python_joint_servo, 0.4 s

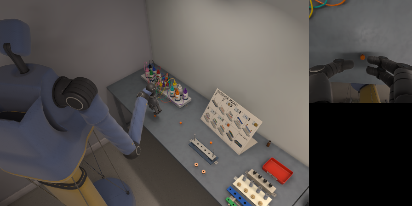R joints 1 15 0 108 42 -114 91, 607 -409 64, 2 1 -100, -65 -76 -2, 31, tips 0 -27 159, 15 26 160, -15 26 160. Torso joints 926. Base. Camera -585 -845 1402, 67 24 -70, 23 -97 -10
arm.servo_j([0.025, 0.262, -0.002, 1.883, 0.730, -1.987, 1.589])
arm.gripper.move(0.031)
arm.move_thumb(0.000, -0.027, 0.159)
arm.move_index(0.015, 0.026, 0.160)
arm.move_middle(-0.015, 0.026, 0.160)
torso.move(0.926)
base.move(0.000, 0.000, 0.000)

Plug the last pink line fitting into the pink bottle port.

arm.servo_j([0.019, 0.265, -0.012, 1.869, 0.723, -1.969, 1.584])
